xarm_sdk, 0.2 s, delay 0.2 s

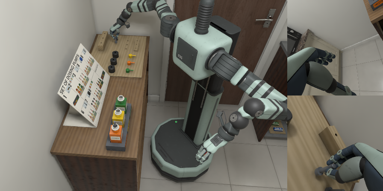R 166 -731 72, 0 0 -100, 93 -37 0, 4, tips 13 30 104, 20 47 106, 5 45 105, -8 34 52. L 340 417 193, 1 0 -100, -100 6 -1, 81, tips 13 10 103, 18 -89 104, 3 -89 105, -11 -90 102. Base. Camera 831 685 1067, -38 -57 -73, -84 55 0
right.set_servo_cartesian([165.8, -731.0, 71.7, 179.9, 0.2, 68.6])
right.set_gripper_position(42)
right.move_thumb(12.9, 29.6, 104.1)
right.move_index(20.2, 46.9, 105.8)
right.move_middle(4.9, 45.5, 105.2)
right.move_ring(-8.3, 34.5, 52.4)
left.set_servo_cartesian([340.1, 417.3, 193.2, -179.5, 0.2, -93.4])
left.set_gripper_position(850)
left.move_thumb(12.6, 10.3, 103.3)
left.move_index(17.7, -89.0, 104.3)
left.move_middle(3.3, -89.5, 105.3)
left.move_ring(-10.6, -90.1, 102.1)
base.move(0.0, 0.0, 0.0)

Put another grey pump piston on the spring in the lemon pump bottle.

right.set_servo_cartesian([170.9, -721.3, 89.2, 179.9, 0.2, 70.6])
right.set_gripper_position(24)
right.move_thumb(12.9, 30.9, 104.2)
right.move_index(19.4, 45.9, 104.9)
right.move_middle(4.9, 45.3, 105.1)
right.move_ring(-8.3, 33.7, 53.2)
left.set_servo_cartesian([340.2, 417.1, 193.2, -179.5, 0.1, -93.4])
base.move(0.1, 0.0, 0.0)
